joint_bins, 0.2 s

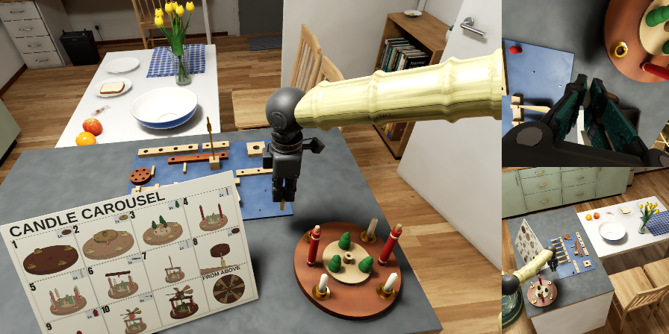R joints 121 56 44 117 97 65 -34, 651 -309 140, 1 1 -100, -100 7 -1, 8. Torso joints 742. Base. Camera 158 -214 698, 73 -3 -69, -8 -100 -4

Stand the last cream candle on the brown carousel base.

136 146 119 138 119 132 125 13 128 128 128 128
